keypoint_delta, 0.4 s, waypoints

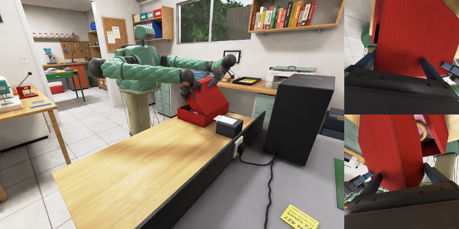R 126 282 1004, 26 65 71, -86 49 -14, 110. L 284 268 1147, -53 85 1, -43 -26 -86, 110. Base. Camera 468, -1 39 92, 100 2 0

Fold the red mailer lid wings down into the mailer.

R493515506494493505510500499 L491512509498498499504504494 B500500500
